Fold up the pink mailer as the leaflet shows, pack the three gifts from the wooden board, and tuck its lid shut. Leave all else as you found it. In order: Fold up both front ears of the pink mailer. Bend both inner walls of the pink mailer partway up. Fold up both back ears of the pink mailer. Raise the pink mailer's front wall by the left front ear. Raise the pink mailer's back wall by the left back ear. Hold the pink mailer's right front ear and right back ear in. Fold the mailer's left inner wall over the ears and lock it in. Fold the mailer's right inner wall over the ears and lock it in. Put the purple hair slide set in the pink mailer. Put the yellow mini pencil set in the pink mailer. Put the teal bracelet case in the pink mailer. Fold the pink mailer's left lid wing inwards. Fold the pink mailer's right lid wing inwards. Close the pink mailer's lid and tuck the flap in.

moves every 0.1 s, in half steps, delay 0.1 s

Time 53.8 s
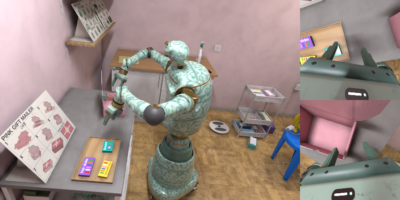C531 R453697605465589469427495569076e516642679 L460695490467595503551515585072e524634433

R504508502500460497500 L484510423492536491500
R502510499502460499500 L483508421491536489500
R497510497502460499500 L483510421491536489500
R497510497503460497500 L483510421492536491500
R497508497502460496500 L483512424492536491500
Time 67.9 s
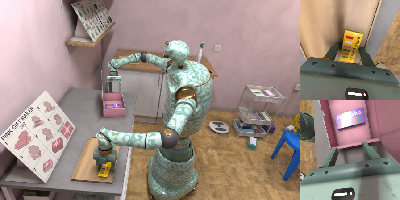C531 R452706603510590458402500478076e504648669 L468721429500600500599500487064e540656423

hold
hold
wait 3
L498490501
L498476501
L498446501
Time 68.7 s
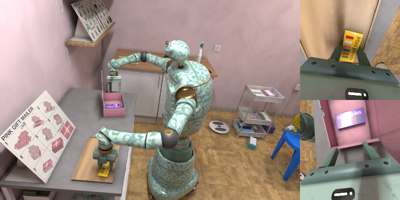C531 R452706603510590458402500478076e504648669 L468719429500600500599500487045e540656423

L498426501
L498444501
hold
hold
hold
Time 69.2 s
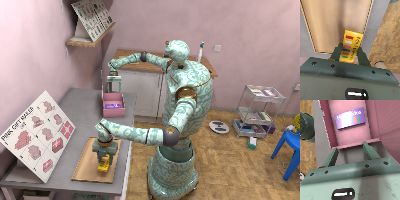C531 R452706603510590458402500478076e504648669 L468708429500600500599500487045e540652423

L520482525500484500500
L539466551500470500500
L541462570500462500500
L531470580502460499500
L521476586502460499500
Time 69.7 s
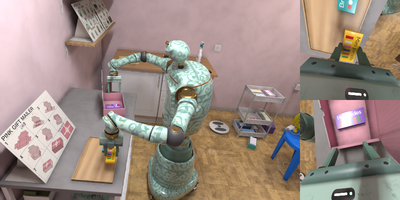C531 R452706603510590458402500478076e504648669 L474702440499600499600501508045e545649421

L515478588502460499500
L509482591503462497500
L504484592502462499500e464482513
L501484591502460499500
L500486592502460499500
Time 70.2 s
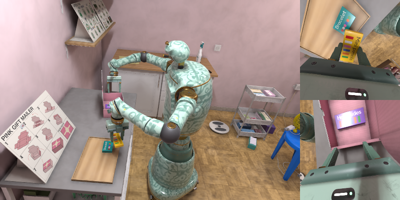C531 R452706603510590458402500478076e504648669 L478697462500600499590501543045e540646422

L497488592503462500500
L494490592503462500500
L493490590502460499500
L491492592500460500500
L490494593501462502500
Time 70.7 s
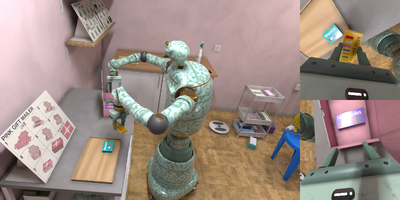C531 R452706603510590458402500478076e504648669 L477694488500600500567500574045e523641432

L489494591503462500500
L487494590502462499500
L486494591502462499500
L486496591501462502500
L483498591501460502500
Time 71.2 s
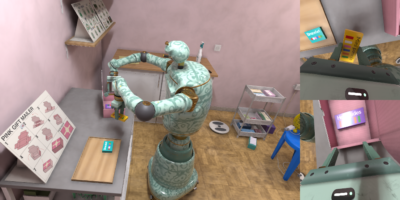C531 R452706603510590458402500478076e504648669 L474693509500600500541500591045e511636444

L482500589503460500500
L479500589503462500500
L478500587501462502500
L476502588500462500500
L475506587502462499500
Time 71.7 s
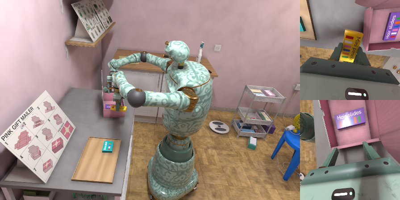C531 R452706603510590458402500478076e504648669 L470693532500600499506501600045e500631464

L472508587503462500500
L470512583501468502500
L467520580501478502500
L466536569501488502500
L466552553
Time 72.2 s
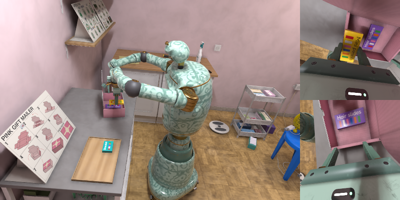C531 R452706603510590458402500478076e504648669 L462697554501600500479501598045e494630488

L473568530
L481578508
L490584498
L495582497
L499560498
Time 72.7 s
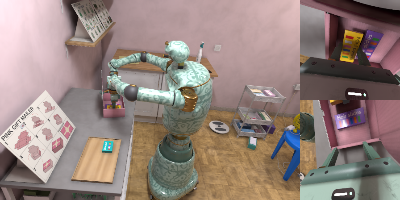C531 R452706603510590458402500478076e504648669 L458715560500600500478500598045e492643498

L499534498500500500510
L499514498
hold
L499502498
hold
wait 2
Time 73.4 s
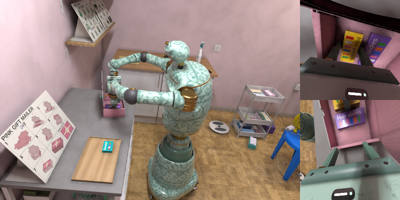C531 R452706603510590458402500478076e504648669 L457722559500600500478500598055e492649498

L500472500
L500444500
L504426499
L510424497500502500500
L516426485500512500500
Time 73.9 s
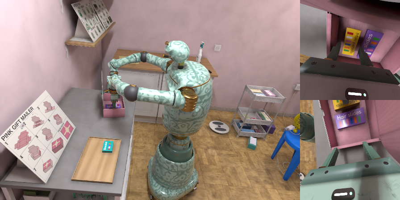C531 R452706603510590458402500478076e504648669 L458708559499600500479500598055e492640496

L520432471500524500500
L524446453499532498500
L522460438499538498521
L516474428499540498500
L513484423499542498500
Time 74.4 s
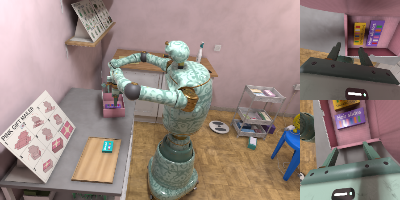C531 R452706603510590458402500478076e504648669 L464696548499600500503500600070e494633484

L510492420499542498500
L508496417499542498500
L505500417499540498500
L503504418499540498500
L502508419499540498500
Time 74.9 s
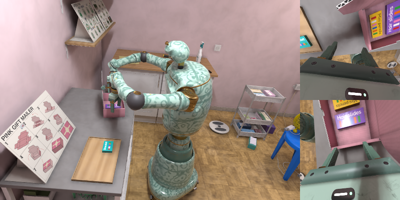C531 R452706603510590458402500478076e504648669 L466694527500600501539500592076e499635464

L502508419497540500500
L500510418497540500500
L499510419500540500500
L497512420499540498500
L497512420497540500500
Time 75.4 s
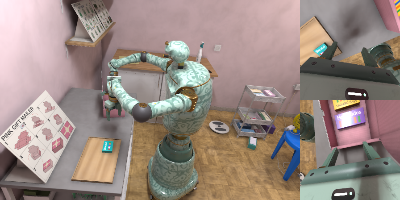C531 R452706603510590458402500478076e504648669 L466696504500600501572500569076e509642445

L496514421497540500500
L496516421500540500500
L494518420500540500500
L496520421498540501500
L494524423497540500500
